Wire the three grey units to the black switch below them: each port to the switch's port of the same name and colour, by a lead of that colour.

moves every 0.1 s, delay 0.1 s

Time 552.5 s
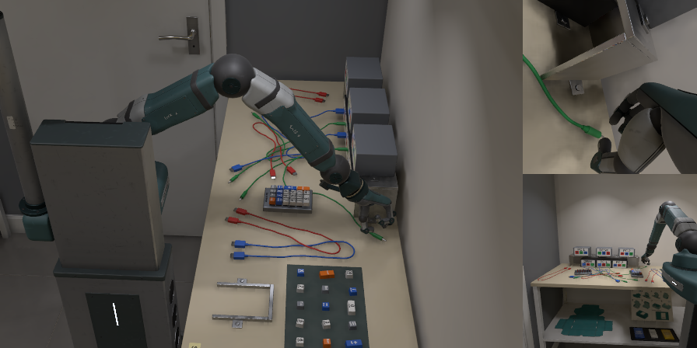C537 R581784572516593466591500542013t517527607i517567608m507543574e487670576

R500515500
R500514500
R500509500
hold
hold
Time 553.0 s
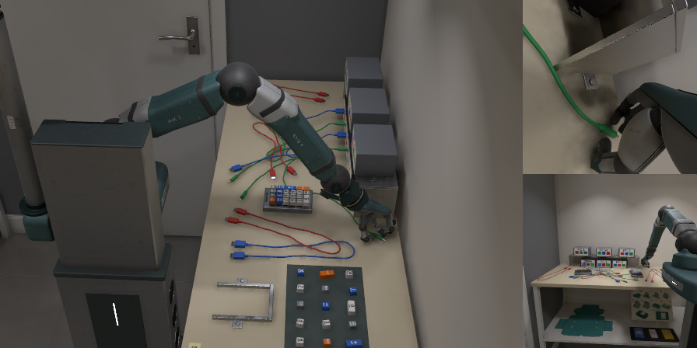C537 R581789571516593466591500542013t517527607i518567607m507543574e489673576

Rt500505500i500496501
hold
Ri500495501
R499502500i501495500
Rt500502500i500495500
Rt500498500i500495500
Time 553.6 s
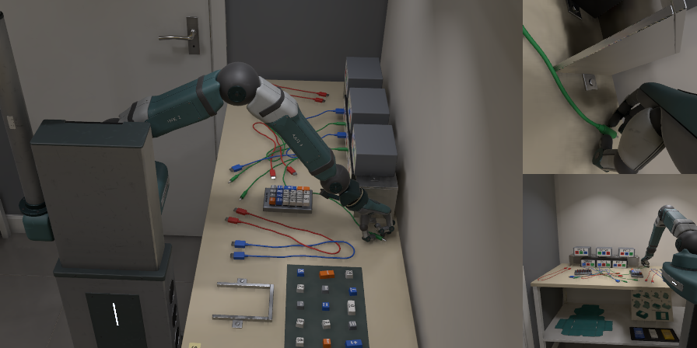C537 R581789572516593466591500542006t517532607i518562608m507543574e489673576

Rt500496500i500495501
hold
Ri500495501
Ri500495500
Ri500497500
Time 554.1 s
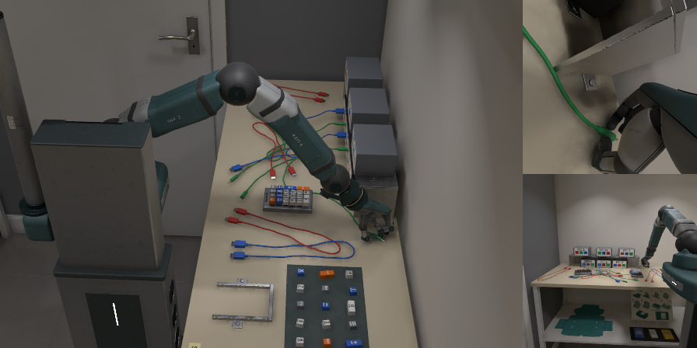C537 R581789572516593466591500542006t517528607i519555608m507543574e489673576

Rt501504499i501498499m500500499
Rt501508497i501496497m500500497
Rt501510496i501494496
R495501500t500507497m500500497
R487500500t500507497i502491496m500500497
